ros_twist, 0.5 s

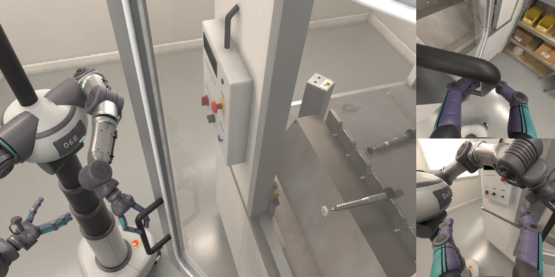R 277 -205 1281, 1 100 -10, 100 0 6, 83, tips 0 -50 96, 8 49 97, -8 49 97. L 472 -118 1237, 75 -8 -66, -10 -100 1, 11, tips 0 12 97, 8 -8 96, -8 -12 97. Camera 832 -377 2036, -35 56 -75, 86 52 -2

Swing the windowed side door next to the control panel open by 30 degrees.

right_twist: {linear: {x: 0.000, y: 0.000, z: 0.000}, angular: {x: 0.00, y: 0.00, z: 0.00}}
right_gripper: {position: 0.083}
right_thumb: {thumb_x: 0.000, thumb_y: 0.000, thumb_z: 0.000}
right_index: {index_x: 0.000, index_y: 0.000, index_z: 0.000}
right_middle: {middle_x: 0.000, middle_y: 0.000, middle_z: 0.000}
left_twist: {linear: {x: -0.118, y: 0.007, z: 0.035}, angular: {x: 0.01, y: 0.03, z: 0.03}}
left_gripper: {position: 0.040}
left_thumb: {thumb_x: 0.000, thumb_y: 0.032, thumb_z: 0.000}
left_index: {index_x: 0.000, index_y: -0.035, index_z: 0.000}
left_middle: {middle_x: 0.000, middle_y: -0.030, middle_z: 0.000}
